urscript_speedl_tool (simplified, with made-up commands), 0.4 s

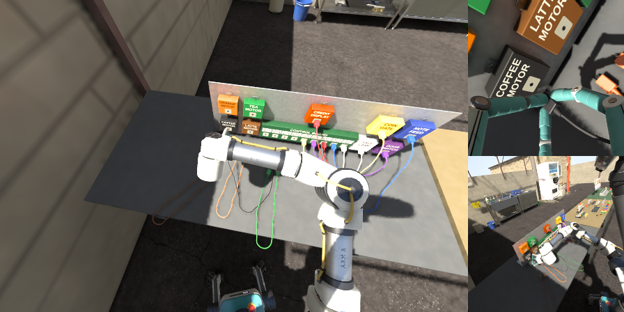R -29 655 435, 15 62 77, -11 78 -61, 9, tips 0 -4 197, 12 6 199, -13 7 199. Base. Camera 751, 0 89 46, 100 0 0

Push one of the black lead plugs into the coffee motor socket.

speedl(in_tool([-0.007, -0.016, 0.043, 0.00, 0.00, 0.00]), a=5)
rq_move(243)
set_thumb([0.000, 0.000, 0.000])
set_index([0.000, 0.000, 0.000])
set_middle([-0.002, 0.001, 0.002])
set_base([0.000, 0.000, 0.000])
